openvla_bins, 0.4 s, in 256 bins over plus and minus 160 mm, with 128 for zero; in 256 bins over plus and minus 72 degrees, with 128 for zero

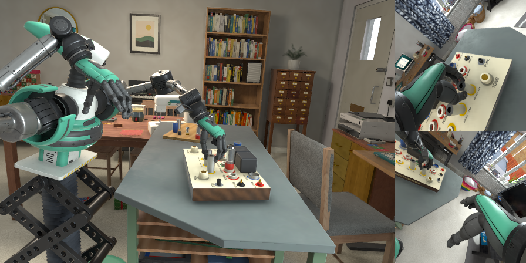R -238 -52 763, -5 97 24, 99 8 -13, 96, tips 15 -12 123, 21 106 124, 4 106 125, -13 107 122, -28 104 102. L 50 89 1021, -5 97 24, -88 -15 45, 22, tips 15 -28 125, 24 -67 126, 6 -63 125, -10 -43 56, -22 -42 51. Base. Camera 433, 5 -97 -24

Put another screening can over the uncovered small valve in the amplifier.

128 128 128 128 128 128 255 128 128 128 128 128 128 128 128 128 128 128 128 128 128 128 128 126 127 128 128 128 85 128 132 128 128 125 128 128 124 128 128 130 131 128 129 130 128 128 128
